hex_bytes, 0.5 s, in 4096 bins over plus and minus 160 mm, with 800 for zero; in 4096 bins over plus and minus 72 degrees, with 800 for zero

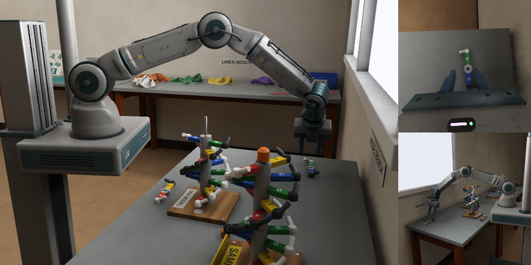R 370 391 1129, 13 88 45, 96 0 -27, 43. Base. Camera 1253, 0 28 96, 100 1 0

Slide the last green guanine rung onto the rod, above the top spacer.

83485D93A7F48018119CB800800800
